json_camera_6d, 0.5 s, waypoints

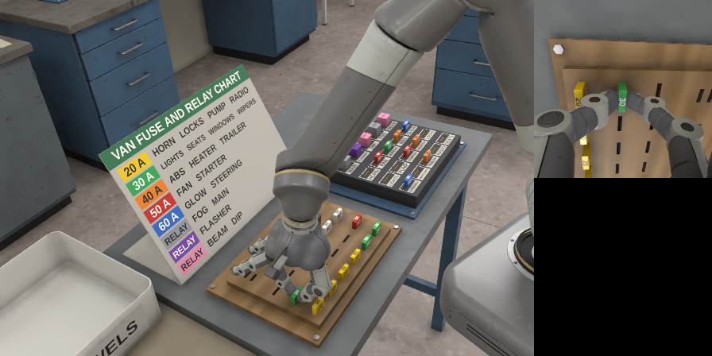R 57 213 1018, 0 78 63, -82 -36 44, 4, tips 0 -16 176, 30 121 161, 0 12 178, -30 124 158. Camera 799, -9 -81 -58
{"arm": {"position": [0.057, 0.213, 1.018], "rotation": [-0.570, 0.521, -0.636, -0.822, -0.356, 0.445], "gripper": 0.004, "thumb": [0.000, -0.016, 0.176], "index": [0.030, 0.121, 0.161], "middle": [0.000, 0.012, 0.178], "ring": [-0.030, 0.124, 0.158]}}

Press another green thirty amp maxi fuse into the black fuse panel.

{"arm": {"position": [0.055, 0.199, 1.008], "rotation": [-0.569, 0.520, -0.637, -0.822, -0.354, 0.446], "gripper": 0.000, "thumb": [0.000, 0.018, 0.155], "index": [0.030, 0.109, 0.169], "middle": [0.000, -0.038, 0.142], "ring": [-0.030, 0.109, 0.169]}}
